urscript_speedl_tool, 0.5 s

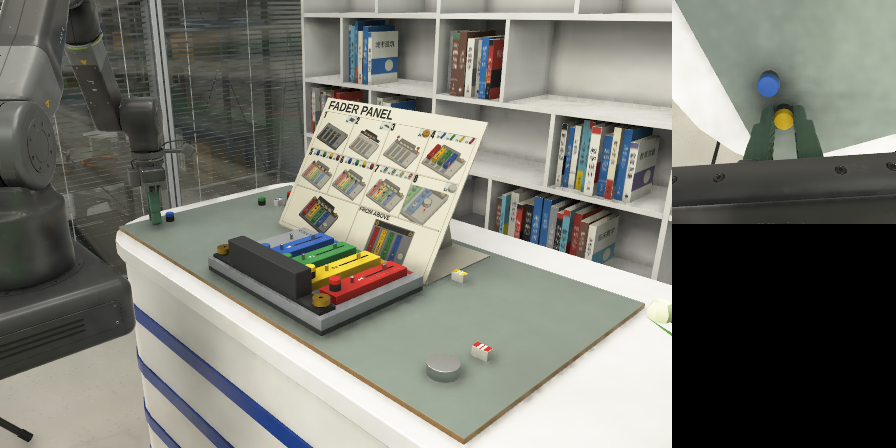R -406 437 1258, 0 100 0, 45 0 -89, 17. Base. Camera 465, 0 34 94, 100 1 0

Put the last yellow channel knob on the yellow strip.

speedl(in_tool([0.037, 0.098, -0.119, 0.00, 0.00, 0.00]), a=5)
rq_move(255)
set_base([0.000, 0.000, 0.000])
